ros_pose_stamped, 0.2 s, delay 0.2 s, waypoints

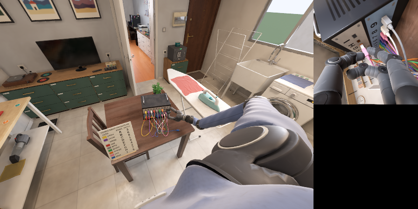R 719 -543 894, 86 50 -12, -36 42 -84, 0, tips 0 -13 168, 15 11 176, -15 -25 119. Base. Camera 124 -55 1738, 61 -39 -69, -54 -84 0
pose: {position: {x: 0.7191, y: -0.5426, z: 0.8942}, orientation: {x: -0.517, y: 0.539, z: -0.155, w: 0.647}}
gripper: {position: 0.0000}
thumb: {thumb_x: 0.0000, thumb_y: -0.0130, thumb_z: 0.1683}
index: {index_x: 0.0152, index_y: 0.0108, index_z: 0.1759}
middle: {middle_x: -0.0152, middle_y: -0.0253, middle_z: 0.1194}
base: {forward: 0.0000, left: 0.0000, turn_left: 0.000}

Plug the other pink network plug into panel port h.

pose: {position: {x: 0.7241, y: -0.5448, z: 0.8950}, orientation: {x: -0.515, y: 0.547, z: -0.162, w: 0.640}}
thumb: {thumb_x: 0.0000, thumb_y: -0.0009, thumb_z: 0.1615}
index: {index_x: 0.0152, index_y: -0.0079, index_z: 0.1669}
middle: {middle_x: -0.0152, middle_y: -0.0253, middle_z: 0.1192}
base: {forward: -0.0001, left: -0.0001, turn_left: -0.001}
